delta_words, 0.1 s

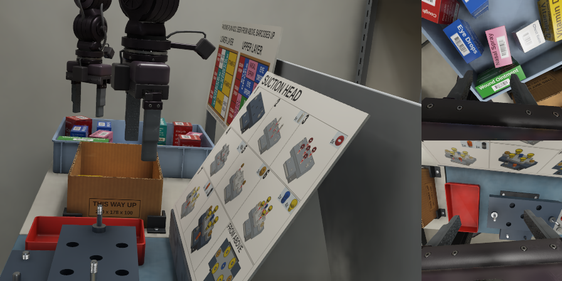R -88 189 798, 0 100 0, 33 0 -94, 110. L -293 259 1401, 1 100 1, 89 -1 -46, 64. Base. Camera 409, 2 22 98, 100 -9 0

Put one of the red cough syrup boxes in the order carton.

R right 0 L left 21 away 52 cw 6 B500500500
